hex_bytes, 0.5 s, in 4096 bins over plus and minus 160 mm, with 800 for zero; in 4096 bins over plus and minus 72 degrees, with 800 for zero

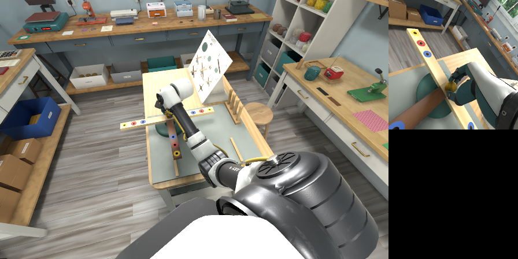R -131 561 544, -1 100 -1, -70 0 72, 23, tips 14 28 124, 24 65 126, 6 66 125, -10 40 59, -21 40 53. Base. Head -37 52. Camera 668, 0 79 62, 100 0 0

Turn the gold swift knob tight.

803805802801808CF2EA78158008007FD7F07F58008008007F58147DC7FB80C7E9800800800800800
